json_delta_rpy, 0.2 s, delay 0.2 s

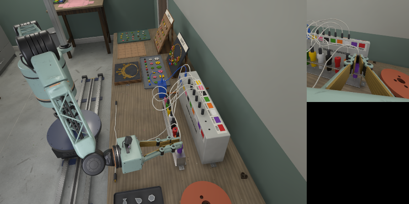R 1139 -9 135, 54 83 -12, 84 -55 0, 11. Camera 1434 -450 844, -51 55 -66, 77 63 -7

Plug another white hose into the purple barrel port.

{"arm": {"position": {"x": 0.0, "y": 0.1, "z": 0.0}, "rotation": {"roll": -0.2, "pitch": 0.2, "yaw": 0.0}, "grip": 0.15}}
